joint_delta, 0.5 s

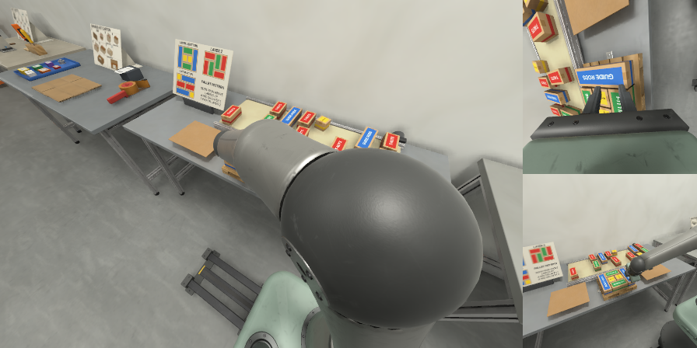R joints -85 19 -25 108 -34 51 1, 363 387 78, 55 -15 -82, -82 9 -57, 32. Torso joints 356. Base. Camera -2 188 550, 55 32 -78, 50 -86 0

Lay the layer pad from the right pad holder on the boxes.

R371487424644288585800500
